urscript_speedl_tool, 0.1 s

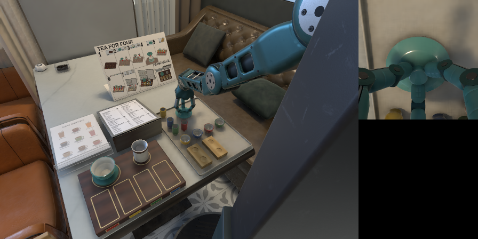R 36 690 804, 1 100 0, 13 0 -99, 19, tips 0 -18 152, 16 9 152, -15 9 151. Base. Camera 726, 1 69 72, 100 -2 0

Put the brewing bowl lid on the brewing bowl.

speedl(in_tool([0.000, 0.000, 0.000, 0.00, 0.00, 0.00]), a=5)
rq_move(248)
set_thumb([0.000, 0.005, 0.010])
set_index([0.000, 0.000, 0.000])
set_middle([0.002, 0.001, 0.010])
set_base([0.000, 0.000, 0.00])
